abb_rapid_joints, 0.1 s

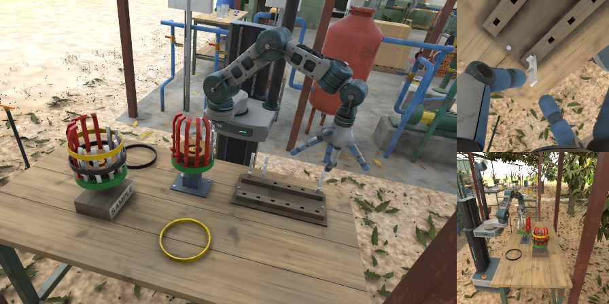R joints 1 -77 35 78 0 66 -109, 333 443 168, 0 0 -100, -100 -10 0, 30, tips 0 -24 157, 123 0 138, 0 24 157, -124 0 138. Torso joints 566. Base. Camera 1211 314 714, -80 -21 -56, -32 94 10
MoveAbsJ [0.7,-77.3,35.3,78.3,0.2,66.4,-109.3], vmax, fine, tool0;
g_MoveTo 29.6;
Set_thumb [0.0,-24.5,157.3];
Set_index [123.3,0.0,138.4];
Set_middle [0.0,24.1,157.3];
Set_ring [-123.7,0.0,138.4];
Set_torso [566.4];
Set_base [0.0,0.0,0.0];

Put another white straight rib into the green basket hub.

MoveAbsJ [0.9,-77.4,35.3,78.5,0.3,66.0,-109.1], vmax, fine, tool0;
g_MoveTo 22.6;
Set_thumb [0.0,-19.5,157.3];
Set_index [123.3,0.0,138.1];
Set_middle [0.0,19.1,157.3];
Set_ring [-123.2,0.0,138.5];
